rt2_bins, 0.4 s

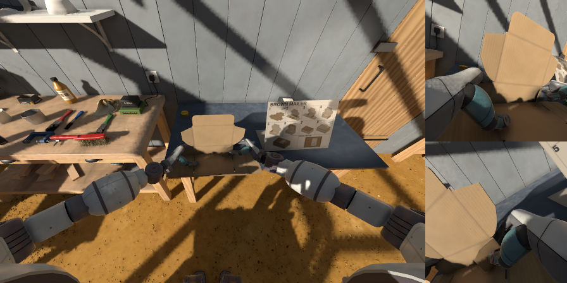R 679 -114 842, 13 91 -39, 99 -14 1, 29, tips 21 33 154, 29 82 155, 6 82 154. L 636 104 823, 23 -78 -59, -95 -4 -31, 68, tips 34 -18 153, 30 -110 154, 6 -104 154. Base. Head 0 49. Camera 141 0 1516, 66 0 -75, 0 -100 0

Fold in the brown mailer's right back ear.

0 128 143 128 128 128 128 194 129 128 128 128 128 128 128 128 128 128 128 128 128 128 128 94 128 128 128 128 128 128 128 128 128 128 128 128 128 128
